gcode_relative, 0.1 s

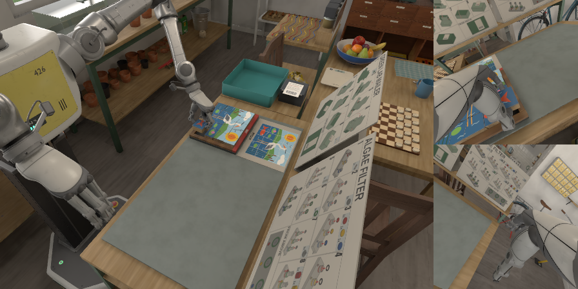R 486 -176 343, 0 0 -100, 100 0 0, 104, tips 9 -10 133, 25 112 135, 7 113 135, -11 113 131. L 416 413 72, -1 -26 -97, -100 4 0, 28, tips 15 -20 123, 17 -80 124, 7 -48 67, -11 -46 60. Base. Camera 874 -339 835, -32 63 -70, 89 46 1

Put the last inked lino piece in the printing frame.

T2 G91 G1 X0.3 Y0.8 Z-2.0 A0.0 B0.0 C0.0 S12.9
